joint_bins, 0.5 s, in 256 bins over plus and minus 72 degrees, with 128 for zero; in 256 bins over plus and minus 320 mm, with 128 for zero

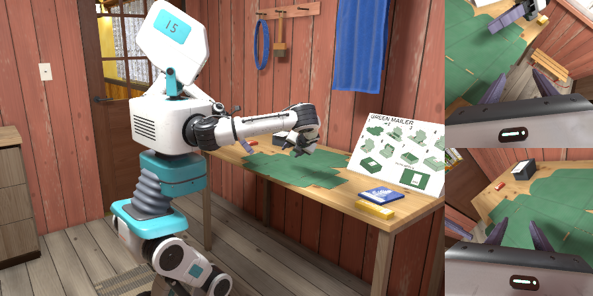R joints 104 41 -127 83 -8 24 -44, 633 -100 864, 41 74 -54, 56 -67 -49, 60. L joints 125 33 -140 112 -11 15 -35, 465 6 878, 17 -72 -67, -73 -55 41, 75. Torso joints 253. Base. Camera -591 -1115 1357, 60 75 -29, 78 -63 -1

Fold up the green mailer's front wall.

136 111 113 122 111 129 131 120 130 118 118 130 76 116 153 150 128 128 128 128
